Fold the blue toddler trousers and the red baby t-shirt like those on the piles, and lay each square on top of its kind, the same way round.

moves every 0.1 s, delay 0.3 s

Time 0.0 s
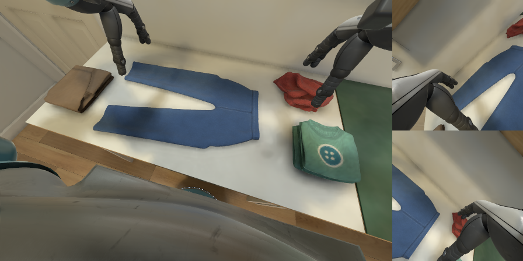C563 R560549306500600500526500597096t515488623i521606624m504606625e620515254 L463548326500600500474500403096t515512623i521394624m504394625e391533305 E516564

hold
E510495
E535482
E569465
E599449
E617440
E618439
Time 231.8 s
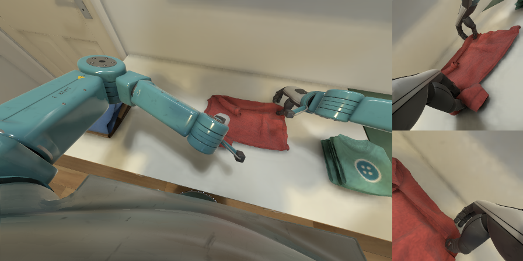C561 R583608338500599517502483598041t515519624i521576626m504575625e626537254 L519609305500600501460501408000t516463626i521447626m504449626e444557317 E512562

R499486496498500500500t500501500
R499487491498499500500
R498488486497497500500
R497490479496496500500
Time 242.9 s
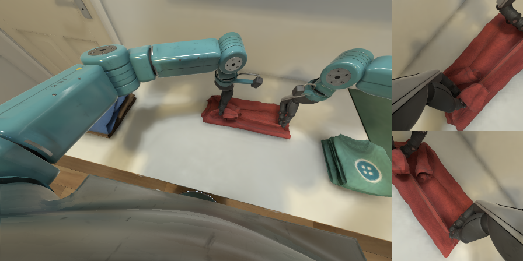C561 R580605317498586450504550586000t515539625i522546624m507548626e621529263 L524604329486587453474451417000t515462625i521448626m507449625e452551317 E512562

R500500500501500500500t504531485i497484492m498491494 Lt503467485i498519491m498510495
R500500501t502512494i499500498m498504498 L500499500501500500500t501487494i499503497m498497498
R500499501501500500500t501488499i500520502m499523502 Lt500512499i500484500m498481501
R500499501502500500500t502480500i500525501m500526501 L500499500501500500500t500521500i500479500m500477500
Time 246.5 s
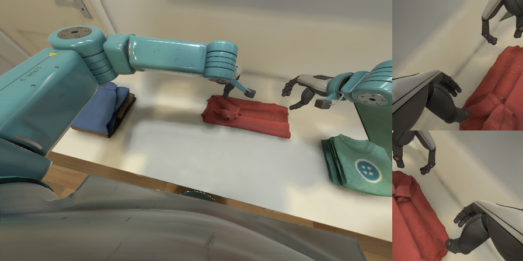C561 R584591332498599511486489598042t515518624i521575626m504576625e629528246 L529590342505599509455511411042t515481624i521425626m504424625e442543319 E512562

L500500500
R499500500 L499500500 B500498500
R497500500 L497500500 B500497500
R495500501 L495500501 B500495500
R492500502 L492500502 B500493500
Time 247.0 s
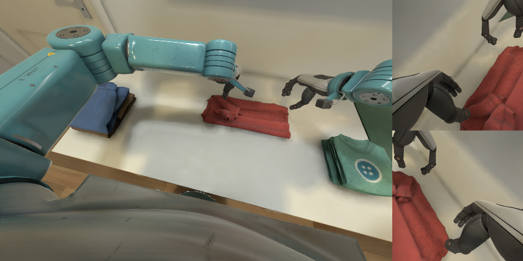C561 R583591332498599510485489598042t515518624i521575626m504576625e629528246 L529590342505599509454511412042t515481624i521425626m504424625e442543320 E512562

R490500502 L491500502 B500491500
R490500502 L490501502 B500489500
R488500503 L488500502 B500487500
R486501503 L486500503 B500486500
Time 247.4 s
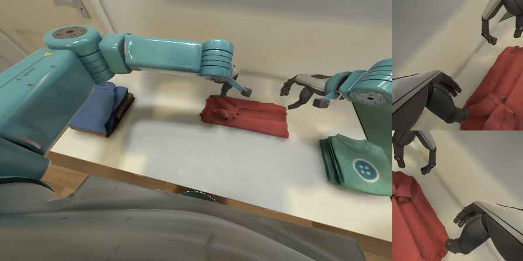C561 R582591333498599510485489598042t515518624i521575626m504576625e629528247 L528590343505599509454511412042t515481624i521425626m504424625e440543319 E512562

R486501503 L485500503 B500486500
R485500503 L485500503 B500485500
R484499503 L484500504e485496498 B500484500
R484500503 L485500504 B500484500
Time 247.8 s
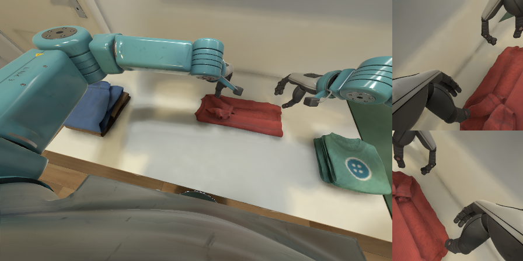C561 R576591334498599510485489598042t515518624i521575626m504576625e627528251 L522590344505599510454511412042t515481624i521425626m504424625e434543319 E512562

R485500503 L484500504 B500485500
R484500504 L484501503 B500485500
R485500504 L486500503 B500486500
R487500503e492496512 L487500503 B500487500
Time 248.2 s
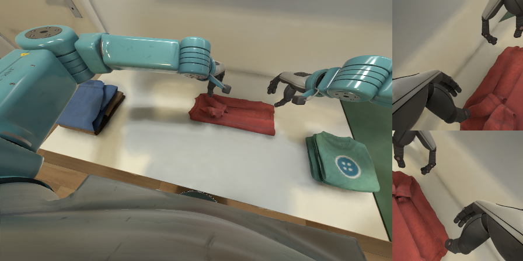C561 R570591335498599510485489598042t515518624i521575626m504576625e625528256 L515590346505599510454511412042t515481624i521425626m504424625e428543319 E512562

R488500502 L488500502 B500488500
R489499502 L489500502 B500490500
R492500502 L491500502 B500492500
R494500502 L493500502 B500493500
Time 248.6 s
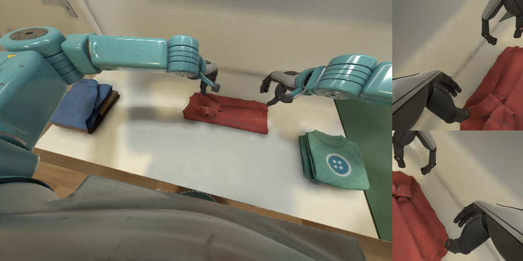C561 R563591337498599510485490598042t515518624i521575626m504576625e622528261 L509590347505599510454511412042t515481624i521425626m504424625e421543317 E512562

R495500501 L495500501 B500495500
hold
R498500500
hold
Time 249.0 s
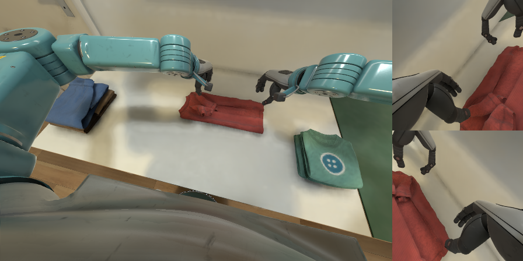C561 R560591337498599510485490598042t515518624i521575626m504576625e620527264 L505591347505599509454511412042t515481624i521425626m504424625e418543316 E512562

R500500500
hold
hold
hold
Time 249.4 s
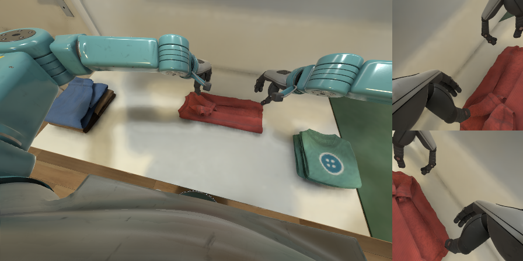C561 R559591337498599510485489598042t515518624i521575626m504576625e620527264 L505591347505599509454511412042t515481624i521425626m504424625e417543316 E512562

R497499501500497500500 L497500498500503500500
R494499502500494500500 L494500496500507500500
R493499503500493500500 L492500495500509500500
R493499503499493500500 L493500495499509500500
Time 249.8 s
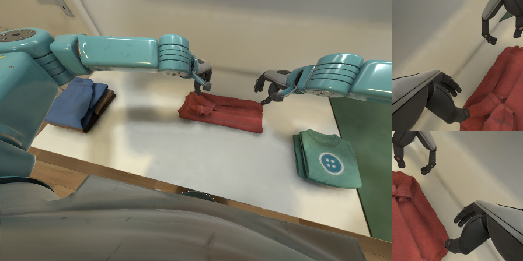C561 R559591337498599510485489598042t515518624i521575626m504576625e620527264 L505591347505599509454511412042t515481624i521425626m504424625e417543316 E512562

R492498503499493500500 L493500495499510500500
R490498504499492500500 L492500495499511500500
R490499504499491499500 L491500494500511501500
R489500504499491499500 L491500493500512501500
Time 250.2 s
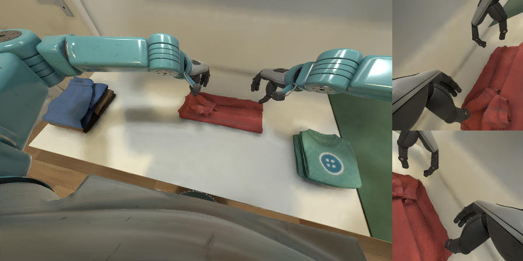C561 R556591339497600509475490596042t515518624i521575626m504576625e619527265 L502590345506599508443510419042t515481624i521425626m504424625e412543314 E512562

R488499504500491500500 L491500493499513500500
R487499504500490500500 L490500493499514500500
R485499505499489500500 L490500492499515501500
R484499505499489500500e489493511 L490500492499516501500
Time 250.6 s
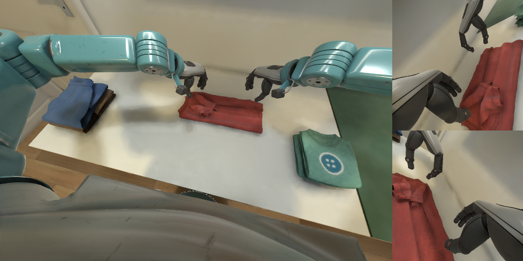C561 R551590340497600508463492592042t515518624i521575626m504576625e616525268 L498590342506600507429509430042t515481624i521425626m504424625e406542312 E512562

R483499506499489499500 L490500492499516501500
R482499506499488499500 L490500492499516501500e490492494
R481499506499487499500 L490500492499516501500
R480500506499487500500 L491501492500516501500
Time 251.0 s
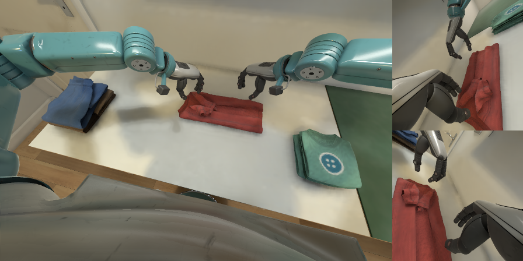C561 R545590342496600506449493585042t515518624i521575626m504576625e613524272 L494590339507600504415508447042t515481624i521425626m504424625e400540308 E512562

R478500506499487500500 L491503492500516501500
R477500507499486499500 L491504493499516501500
R476500507500486499500 L492504493499516501500
R475501507500486499500 L493505493500515502500
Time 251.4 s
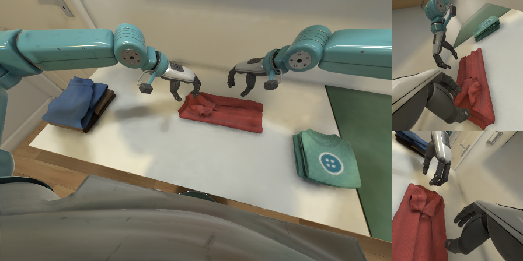C561 R537590345496600504433495574042t515518624i521575626m504576625e607523277 L490591335506600502405506468042t515481624i521425626m504424625e396538306 E512562

R474501507499486499500 L494506494500514502500
R473501508499486499500 L494507494500513501500
R472502508500486499500e473509515 L495508494500512501500
R473502507500487499500 L496507496500511500500
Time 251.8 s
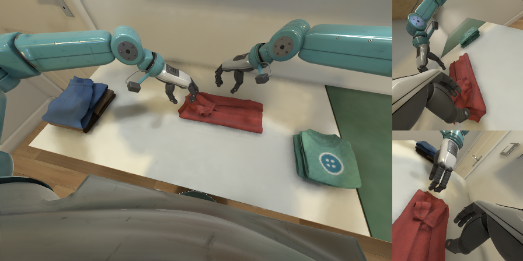C561 R526590347497600502420496559042t515518624i521575626m504576625e599527284 L487593332504600501401504490042t515481624i521425626m504424625e395539305 E512562

R474501506500488499500 L498508496500510500500
R474502506499489499500 L498510496500509500500
R475502506500491499500 L499512496500509500500
R476503506500492498500 L498513497500508500500
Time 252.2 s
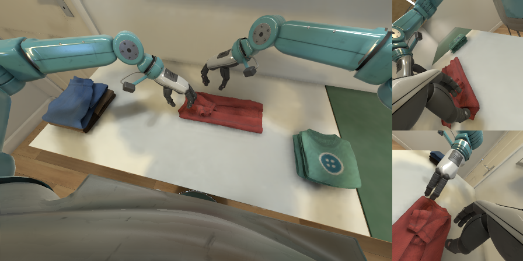C561 R515590350498600501409498542042t515518624i521575626m504576625e588532290 L485596330504600500400504507042t515481624i521425626m504424625e395541305 E512562

R476504506500492498500 L499509499500505501500
R475505505500492498500
R477507504500494498500
R479509504499495498500
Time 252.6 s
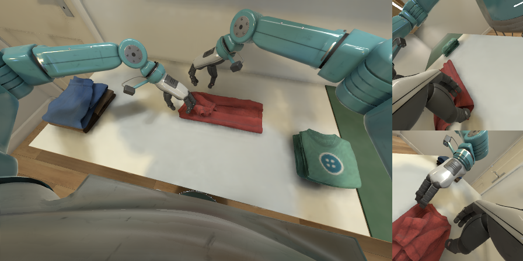C561 R504591353501600500404501529042t515518624i521575626m504576625e575536294 L484601329504600500402504519042t515481624i521425626m504424625e396544305 E512562

R484511504
R488512503
R492515501501499500500
R494516500
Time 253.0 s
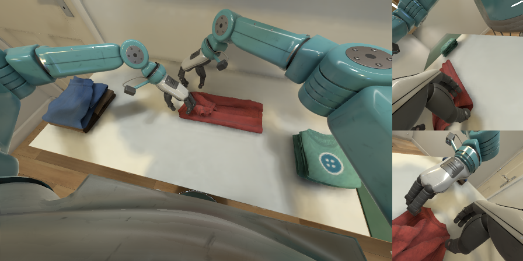C561 R495595354503600499402503521042t515518624i521575626m504576625e561539296 L484601329503600499402503520042t515481624i521425626m504424625e397544305 E512562

R498511500
hold
hold
R500500500
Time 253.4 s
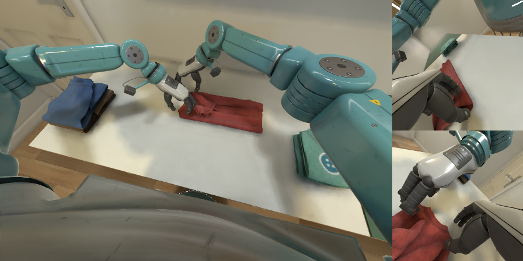C561 R492601355503600499402503519042t515518624i521575626m504576625e554543295 L484601329503600499402503520042t515481624i521425626m504424625e397544305 E512562

hold
hold
hold
L499500500
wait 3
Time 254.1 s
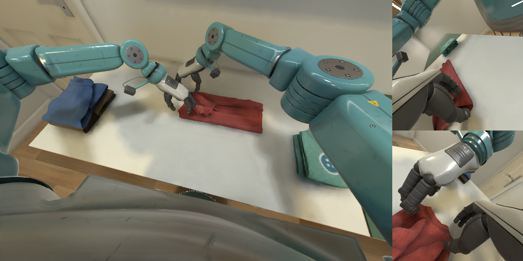C561 R492601355503600499402503520042t515518624i521575626m504576625e554543295 L484601329503600499402503520042t515481624i521425626m504424625e397544305 E512562

R500503500 L500503500
R500506500 L500506500
R499509500 L501509501
R499511500 L501511501e502501501
R500512499 L501512501
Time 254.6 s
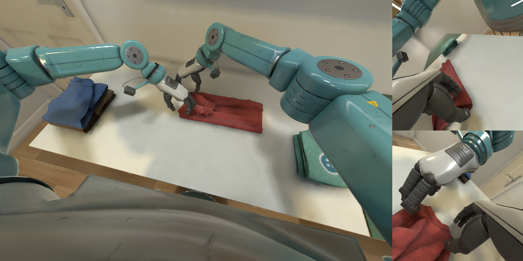C561 R492601355503600499402503520042t515518624i521575626m504576625e554544295 L484601329503600499402503520042t515481624i521425626m504424625e396545305 E512562

R501511500 L500511500
R501510500 L500510500
R499507500 L500508501
R499504500
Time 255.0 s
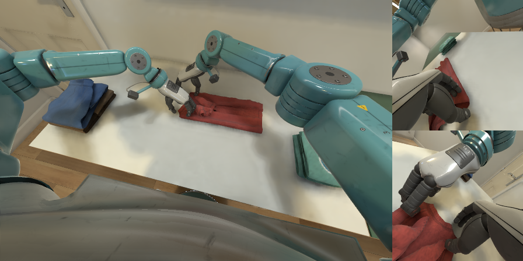C561 R492606355503600499402503520042t515518624i521575626m504576625e553546295 L484607329503600499402503520042t515481624i521425626m504424625e397546306 E512562

hold
L500501500
hold
hold
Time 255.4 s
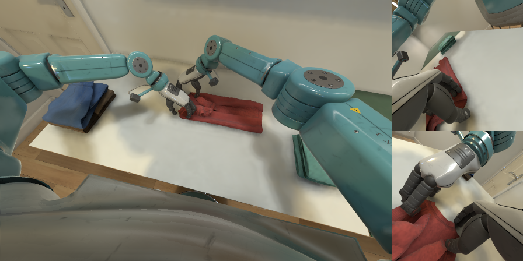C561 R491609355503600499402503520042t515518624i521575626m504576625e552548295 L484609329503600499402503520041t515481624i521425625m504425625e398547306 E512562

Rt500501500
hold
R500501500
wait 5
R501501500t500505500i500494500m500495500e503497501 L501501500t500495500i500505500m500505500
R502501500 L502501500
R503501500i500494500m500495500 L503501500t500495500i500505500m500505500
R503501499t500505500i500494500m500495500 L503501500t500495500i500506500m500505500
R503501499i500494500m500495500 L502502499i500506500m500505500
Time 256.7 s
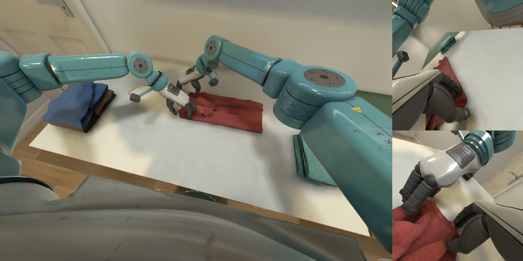C561 R492609355503600499402504520038t515520624i521572626m504573625e552547295 L485609329503600499402503520037t515479625i521427626m504427625e398547306 E512562

R503502500t500505500i500494500m500495500 L502502499t500496500i500506500m500505500
R502502500t500505500i500494500m500495500 L502502500500500501500t500495500i500506500m500505500
R503502499500500501500t500505500i500494500m500495500 L502502500t500495500i500506500m500505500
R503502499t500505500i500493500m500495500 L502502500t499495500i500507500m500505500
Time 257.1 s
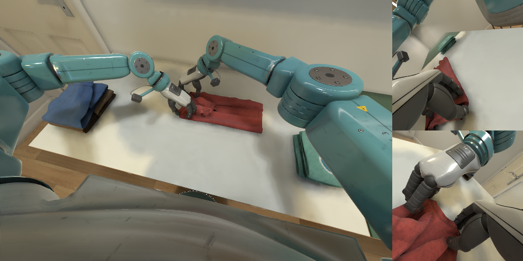C561 R493609354503600500402503520026t515525624i521565626m504567625e554547295 L486609329503600500402504520025t516474625i521433626m504433625e399547306 E512562

R503502500t501506500i500493500m500495500 L502502500t499495500i500507499m500505500
R502502500t501506500i500493500m500495500 L502502500500500501500t500495500i500508499m500505500
R503503500t501506500i500493499m500495500 L502503500t500495500i500507499m500505500
R503503500t500507500i500492498m500495500 L502503499t500494500i500506500m500505500
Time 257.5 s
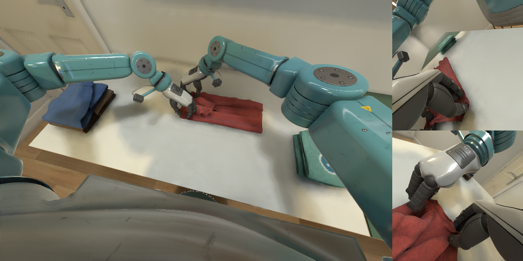C561 R494609354503600500402503520015t514529625i521557626m504561625e556547295 L487609329503600499402503520014t515468625i521440626m504439625e399547307 E512562

R503503500t500507499m500494499 L501503499t500494499i500506499m500505500
R503503500500500501500m500494499 L501503500500500501500t500493499i500507499m500505500
R503504500t500502499m500494500 L502503500t500492500i500506499m500505500
Rt500502499i499499499m500494499 Lt501496500m500505500
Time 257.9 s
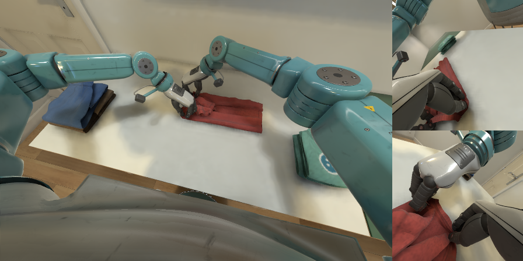C561 R495609354503600500402503520004t515534625i522550626m504555626e557547295 L488609329503600500402503520003t515464625i521446626m504444625e400547308 E512562

R502504500t500503499m500496499 Lt501498499i499502499m500505500
Rt502516496i499491497m500496497 Lt502488496i499506498m500503499
Rt503528489i498482492m501492494 Lt504475491i498514494m501506496
Rt505536483i497476488m501488493 Lt505464484i497522490m501509494
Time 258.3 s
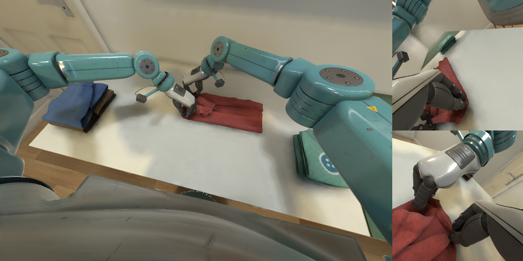C561 R496609354502600500402502519002t515534625i521551626m504551626e559547295 L489609328502600500402502520000t514463626i522449626m504449626e401547308 E512562

Lt506461481i496524488m501511493
hold
hold
hold
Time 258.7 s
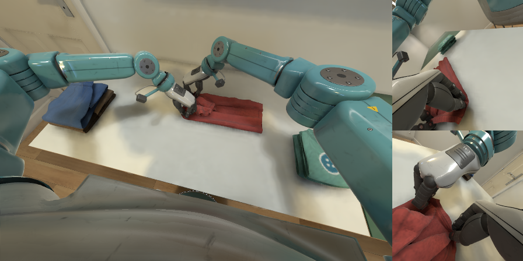C561 R496609354502600500402502520000t515536625i521550626m506552626e559547295 L489609329502600500402502520000t513461625i522451625m505449625e401547308 E512562

Lm497511494
R501503500 L500502499
R502500500 L500499499500500501500
R502497499500500501500i497476488 L501496499500500502500
R503494499500500502500 L502493499
R503491500500500502500 L502491499500500502500
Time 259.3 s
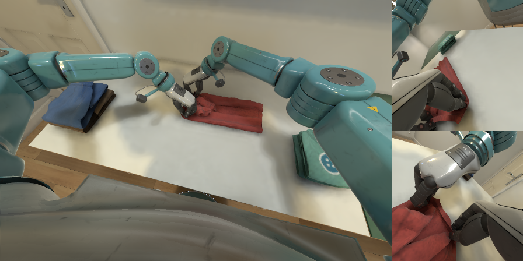C561 R496609354502600500402502520000t515536625i521550626m507552626e559547295 L489609329502600500402502520000t513461625i522451625m507449625e401547308 E512562

R503489500501500502500 L503490499i497518490
R503488499501500502500t504536483m498487493 L504489499501500502500
R505487499500500503500 L505487499501500503500e504489504
R506486499500500503500 L506485499e507487505
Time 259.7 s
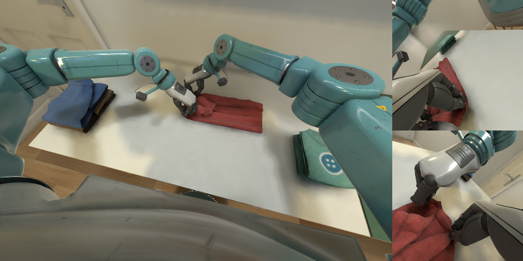C561 R497606353500600500402500520000t515536625i521549625m507552626e562546295 L490606328499600500402499520000t512460625i521455624m507449625e402546309 E512562

R508485499501500503500 L507484498500500503500e507489505
R508483498501500503500 L508483498500500503500e509490506
R511482498500500503500 L511482498501500503500
R513480497500500503500 L513481497501500504500
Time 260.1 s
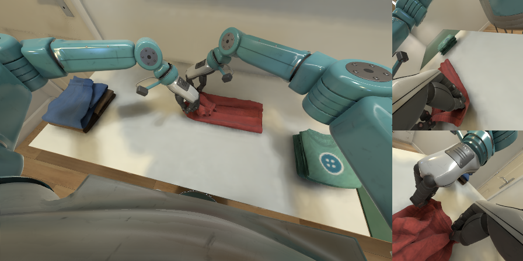C561 R499601353496600501402496520000t514536625i521550625m502552626e567544295 L491601328496600501402496520000t512460625i521455624m507449625e404542310 E512562

R516480496500500504500e522489495 L516480496501500504500
R518480496501500504500e523490494 L519479496501500503500
R520481496501500504500 L521480496501500503500
R521482495500500504500 L521482496500500504500
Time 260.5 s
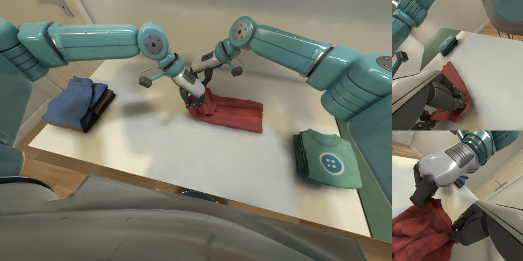C561 R503593352492600502402492520000t514536625i521550625m501552626e575541294 L496593326491600502402491520000t512460625i521455624m507449625e409537313 E512562

R524483495500500504500 L523484496500500504500
R525484495501500504500 L524484495501500504500
R525487495501500504500 L525486494501500504500
R524489495500500504500 L525489494501500504500
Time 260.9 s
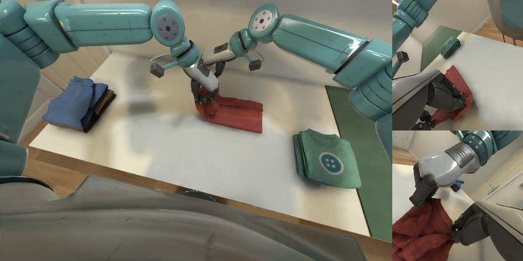C561 R511585351486599503403486520000t514536625i521550625m501552626e585538291 L504585325486599503403486520000t512459625i521455624m507449625e418531317 E512562

R524494495500500504500e520500489 L525494495501500504500e530489502
R523497495501500504500 L523497496501500503500
R521500495501500503500 L521499496501500503500
R520501496500500503500 L519501496501499503500
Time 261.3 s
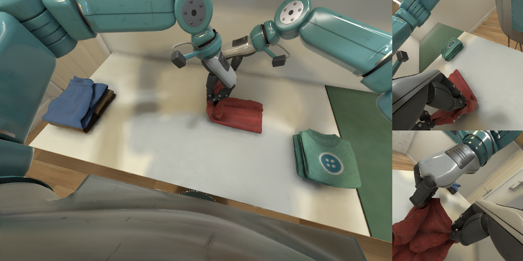C561 R521579349480598504404480520000t514536625i521550625m501552626e595538287 L514579323480598504404480520000t512459625i521455624m507448625e430527319 E512562

R518502497500500503500 L518502496501500503500
R516502497 L516502496501500502500
R514503497500500502500 L514503497501500502500
R512503497500500502500 L512503498501500502500
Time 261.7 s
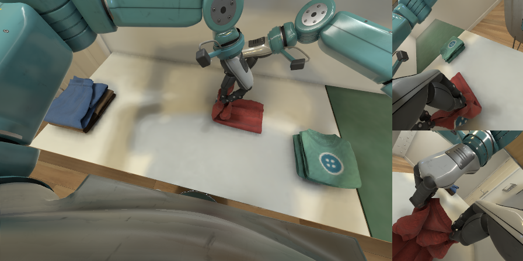C561 R530578347475597505405475519000t514536625i521550625m501552626e602540282 L523578321475597505405475519000t512459625i521455624m507448625e442524319 E512562

R511504498500500502500 L511503498
R509504498 L510503498500500501500
R508503498501500501500 L508504498500500501500
R507503498 L507503499
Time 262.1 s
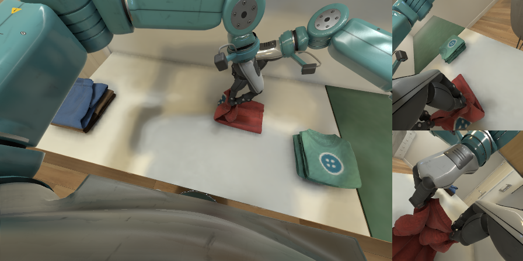C561 R536579346472596506406471519000t514536625i521550625m501552626e606542279 L529579320472596506406471519000t512459625i521455624m507448625e450524319 E512562

R504502499500500501500 L504502499501500501500
hold
hold
hold
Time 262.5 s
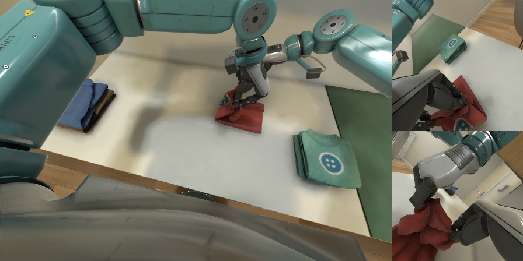C561 R540581345470595506407470519000t514536625i521550625m501552626e608544277 L533580319470595506407470519000t512459625i521455624m507448625e454525318 E512562

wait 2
R501500500
R503501500 L503501500
R506503500500500501500 L506503501500500501500
R508505500 L508505501
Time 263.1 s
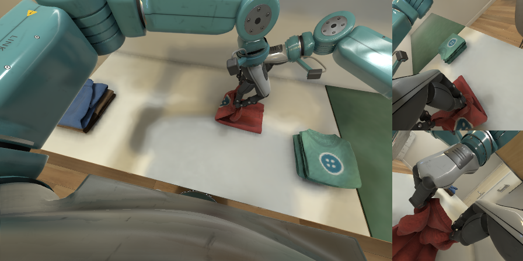C561 R540581345470595506407469519000t514536625i521550625m501552626e608544276 L533580319470595507407469519000t512459625i521455624m507448625e454525318 E512562

R510506500501500501500 L510506500500500502500e513501497
R511508500501500502500e504502496 L512508500e516500496
R514510500e504504495 L514509500501500502500e518503495
R517511499500500502500e504507494 L516512499501500502500e520511494
